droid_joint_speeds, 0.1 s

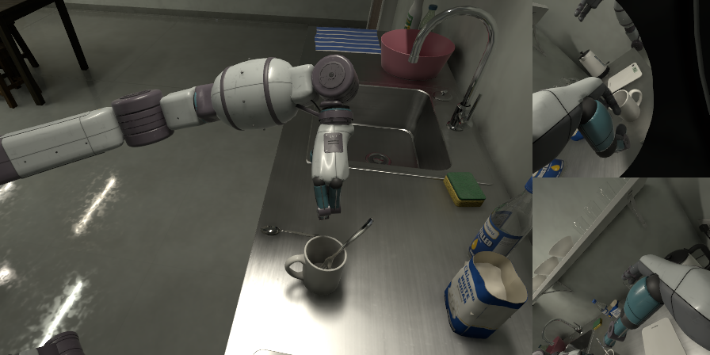R joints 30 63 77 141 -110 91 -72, 449 -518 368, 88 40 -24, 42 -91 3, 119, tips 21 -14 152, 30 130 154, 6 130 155. L joints 126 -2 -66 49 116 -94 -71, 788 -231 114, -4 -11 -99, 60 79 -12, 12, tips 24 -35 133, 26 -81 136, 8 -55 93. Torso joints 285. Camera 427 -552 637, 41 60 -68, 82 -57 0

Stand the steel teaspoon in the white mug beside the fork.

[0.00, 0.02, 0.00, -0.01, 0.00, 0.00, 0.01, 0.00, 0.000, 0.000, 0.000, 0.000, 0.000, 0.000, 0.000, 0.000, 0.000, 0.08, -0.06, -0.41, -0.31, 0.49, -0.06, -0.33, 0.90, 0.000, 0.000, 0.000, 0.000, 0.000, 0.000, 0.000, 0.000, 0.000, -0.007]
